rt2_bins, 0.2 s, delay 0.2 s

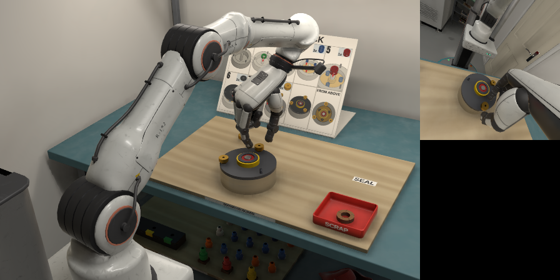R 618 -33 101, 0 1 -100, -86 51 0, 22, tips 21 36 177, 21 97 178, 9 62 103, -14 57 93, -31 57 81. Base. Camera -450 -595 776, 72 49 -49, 53 -85 -6

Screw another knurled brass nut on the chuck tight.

0 127 128 128 128 128 204 215 128 128 128 128 128 128 128 128 128 128 128 128 129 127 128 128 128 128
